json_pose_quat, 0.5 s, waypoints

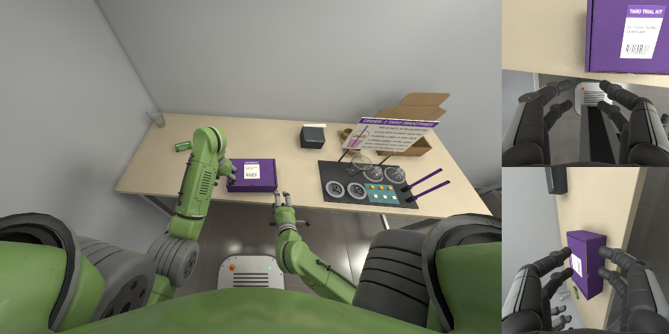R 356 -115 139, 85 0 -53, -53 0 -85, 40, tips 19 -28 147, 18 28 147, -18 28 147, -18 -28 147. L 431 114 172, 6 0 -100, 1 -100 0, 40, tips 19 28 146, 18 -28 147, -18 -29 147, -18 28 147. Base. Head 0 57. Camera 101 -1 777, 54 0 -84, 0 -100 0
{"right": {"position": [0.356, -0.115, 0.139], "rotation": [0.344, -0.616, 0.619, -0.345], "gripper": 0.040, "thumb": [0.019, -0.028, 0.147], "index": [0.018, 0.028, 0.147], "middle": [-0.018, 0.028, 0.147], "ring": [-0.018, -0.028, 0.147]}, "left": {"position": [0.431, 0.114, 0.172], "rotation": [0.002, 1.000, 0.004, 0.030], "gripper": 0.040, "thumb": [0.019, 0.028, 0.146], "index": [0.018, -0.028, 0.147], "middle": [-0.018, -0.029, 0.147], "ring": [-0.018, 0.028, 0.147]}, "base": [0.000, 0.000, 0.000], "head": [0.001, 0.995]}

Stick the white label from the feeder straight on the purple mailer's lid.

{"done": true}
